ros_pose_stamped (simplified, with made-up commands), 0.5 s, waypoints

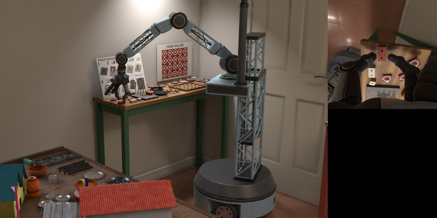R 729 412 46, 4 -1 -100, 95 -32 4, 31, tips 0 -29 176, 30 125 157, 0 26 178, -30 125 157. Base. Camera -699 3164 770, 36 -90 -25, -93 -37 0
pose: {position: {x: 0.7292, y: 0.4121, z: 0.0455}, orientation: {x: 0.813, y: 0.581, z: 0.011, w: 0.016}}
gripper: {position: 0.0312}
thumb: {thumb_x: 0.0000, thumb_y: -0.0288, thumb_z: 0.1763}
index: {index_x: 0.0303, index_y: 0.1246, index_z: 0.1571}
middle: {middle_x: 0.0000, middle_y: 0.0258, middle_z: 0.1780}
ring: {ring_x: -0.0303, ring_y: 0.1246, ring_z: 0.1571}
base: {forward: 0.0000, left: 0.0000, turn_left: 0.000}

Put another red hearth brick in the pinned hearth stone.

pose: {position: {x: 0.7285, y: 0.4140, z: 0.0235}, orientation: {x: 0.811, y: 0.584, z: 0.012, w: 0.016}}
gripper: {position: 0.0200}
thumb: {thumb_x: 0.0000, thumb_y: -0.0226, thumb_z: 0.1758}
index: {index_x: 0.0303, index_y: 0.1248, index_z: 0.1572}
middle: {middle_x: 0.0000, middle_y: 0.0208, middle_z: 0.1779}
ring: {ring_x: -0.0303, ring_y: 0.1248, ring_z: 0.1572}
base: {forward: -0.0002, left: 0.0000, turn_left: 0.000}
